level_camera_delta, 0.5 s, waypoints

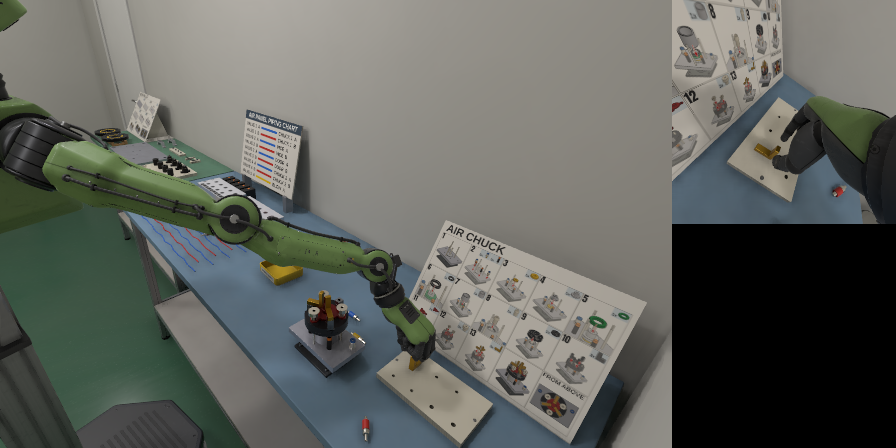R 186 607 567, 6 100 7, 74 0 -67, 14, tips 15 26 124, 16 68 126, 6 44 74, -10 40 66. Base. Camera 678, 1 47 89, 100 -3 0

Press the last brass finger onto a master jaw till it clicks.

R502519499500500500499t500500500i500500500m500500500r500500500 B500500500
